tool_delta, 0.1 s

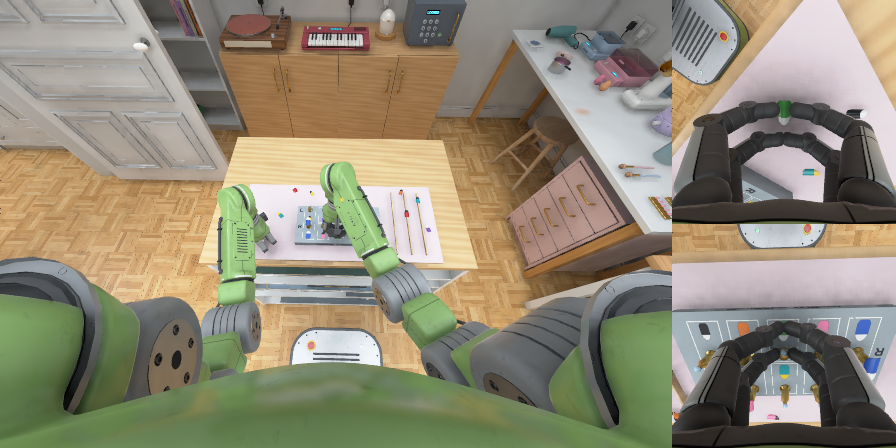R 7 725 374, 0 100 -8, -100 0 2, 0, tips 18 -6 146, 18 7 146, -18 12 147, -18 -12 148. L -252 764 355, 2 100 2, -69 0 72, 8, tips 19 12 131, 18 -12 131, -18 -6 130, -18 6 130. Base. Camera 781, 0 87 48, 100 0 0

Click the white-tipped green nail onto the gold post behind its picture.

R497500497500515500501t500502499i500497499m500493497r500508497 L500500500500500500492t500494496i500507496m500507496r500493496 B500500500
